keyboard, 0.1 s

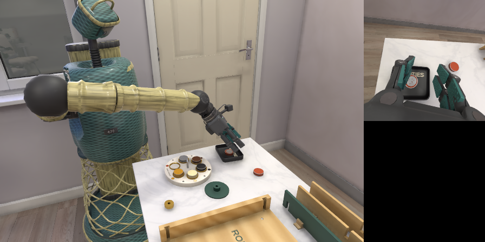R 187 497 828, 63 78 -1, 0 0 -100, 56. Camera 574, -2 43 90, 100 6 0

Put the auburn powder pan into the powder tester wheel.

> d10 r1 s19 e6
